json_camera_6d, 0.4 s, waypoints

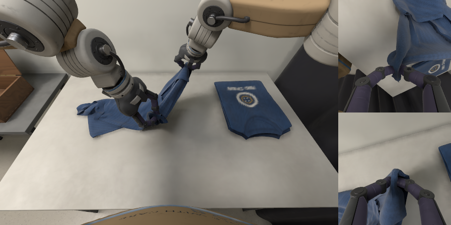R 68 -186 575, -9 6 99, 96 28 7, 1, tips 0 -10 144, 0 7 143. L -42 14 419, 38 46 80, 29 -89 36, 0, tips 0 12 143, 0 -5 142. Base. Head 0 52. Camera 567, 0 -62 -79
{"right": {"position": [0.068, -0.186, 0.575], "rotation": [0.273, -0.959, 0.079, 0.958, 0.278, 0.067], "gripper": 0.001, "thumb": [0.000, -0.010, 0.144], "index": [0.000, 0.007, 0.143]}, "left": {"position": [-0.042, 0.014, 0.419], "rotation": [-0.876, -0.097, 0.472, 0.293, -0.885, 0.361], "gripper": 0.000, "thumb": [0.000, 0.012, 0.143], "index": [0.000, -0.005, 0.142]}, "base": [0.000, 0.000, 0.000], "head": [0.000, 0.902]}

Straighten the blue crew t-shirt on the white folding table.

{"right": {"position": [0.068, -0.223, 0.527], "rotation": [0.427, -0.902, 0.067, 0.896, 0.432, 0.105], "gripper": 0.000, "thumb": [0.000, 0.015, 0.129], "index": [0.000, -0.027, 0.120]}, "left": {"position": [-0.092, -0.031, 0.378], "rotation": [-0.796, -0.299, 0.526, 0.451, -0.872, 0.188], "gripper": 0.000, "thumb": [0.000, -0.012, 0.130], "index": [0.000, 0.026, 0.121]}, "base": [0.000, 0.000, 0.000], "head": [0.000, 0.900]}
